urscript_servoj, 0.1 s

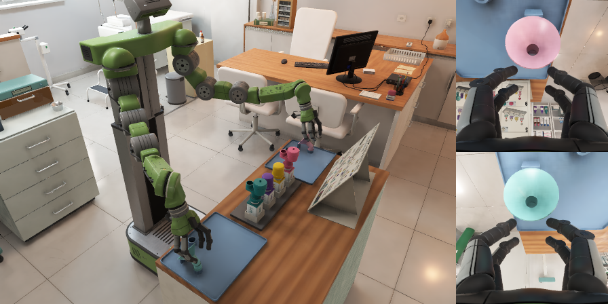R joints 29 49 19 36 160 100 33, 714 -488 104, 41 -1 -91, 3 100 0, 48, tips 19 -32 147, 18 32 147, -18 32 147, -18 -32 147. L joints 23 38 37 29 159 100 37, 720 420 104, 40 0 -92, 1 100 0, 48, tips 18 32 147, 18 -32 147, -18 -33 147, -18 32 146. Torso joints 705. Base. Camera 1216 -1004 952, -49 68 -55, 81 58 -1
servoj([0.4979, 0.8597, 0.3367, 0.6322, 2.7897, 1.7445, 0.5730]) # right
rq_move(158) # right
set_thumb([0.019, -0.032, 0.147]) # right
set_index([0.018, 0.032, 0.147]) # right
set_middle([-0.018, 0.032, 0.147]) # right
set_ring([-0.018, -0.032, 0.147]) # right
servoj([0.3958, 0.6690, 0.6522, 0.5108, 2.7681, 1.7392, 0.6459]) # left
rq_move(158) # left
set_thumb([0.018, 0.032, 0.147]) # left
set_index([0.018, -0.032, 0.147]) # left
set_middle([-0.018, -0.033, 0.147]) # left
set_ring([-0.018, 0.032, 0.146]) # left
set_torso([0.705])
set_base([0.000, 0.000, 0.0000])

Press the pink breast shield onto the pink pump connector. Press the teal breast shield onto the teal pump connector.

servoj([0.4971, 0.8605, 0.2966, 0.6245, 2.8174, 1.6828, 0.5899]) # right
set_middle([-0.018, 0.033, 0.146]) # right
servoj([0.3958, 0.6577, 0.6165, 0.5197, 2.7924, 1.6868, 0.6620]) # left
set_thumb([0.018, 0.033, 0.146]) # left
set_middle([-0.018, -0.033, 0.146]) # left
set_ring([-0.018, 0.032, 0.147]) # left
set_base([0.000, 0.000, -0.0002])
